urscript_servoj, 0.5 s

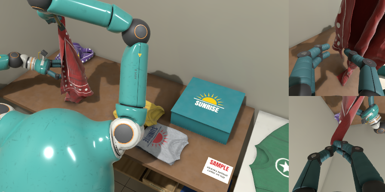R joints 170 39 -58 90 88 -106 -43, 408 73 465, 77 22 -61, -51 78 -36, 0, tips 0 -6 145, 12 -1 145, -12 5 148. L joints 106 102 -74 124 -11 32 -167, 468 114 156, 17 -93 -32, -98 -18 0, 36, tips 0 27 146, 12 -26 146, -12 -26 146. Torso joints 305. Base. Camera -452 -359 897, 73 9 -68, 13 -99 0
servoj([2.9683, 0.6889, -1.0191, 1.5741, 1.5335, -1.8473, -0.7563]) # right
rq_move(255) # right
set_thumb([0.000, -0.006, 0.145]) # right
set_index([0.012, -0.001, 0.145]) # right
set_middle([-0.012, 0.005, 0.148]) # right
servoj([1.8535, 1.7798, -1.2847, 2.1727, -0.1901, 0.5608, -2.9228]) # left
rq_move(183) # left
set_thumb([0.000, 0.027, 0.146]) # left
set_index([0.012, -0.026, 0.146]) # left
set_middle([-0.012, -0.026, 0.146]) # left
set_torso([0.305])
set_base([0.000, 0.000, 0.0000])

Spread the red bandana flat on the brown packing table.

set_thumb([0.000, 0.007, 0.139]) # right
set_index([0.012, -0.006, 0.142]) # right
set_middle([-0.012, -0.007, 0.142]) # right
servoj([1.8688, 1.7889, -1.2742, 2.1733, -0.1994, 0.5721, -2.8907]) # left
rq_move(215) # left
set_thumb([0.000, 0.018, 0.146]) # left
set_index([0.012, -0.017, 0.146]) # left
set_middle([-0.012, -0.019, 0.146]) # left
set_base([0.000, 0.000, -0.0001])
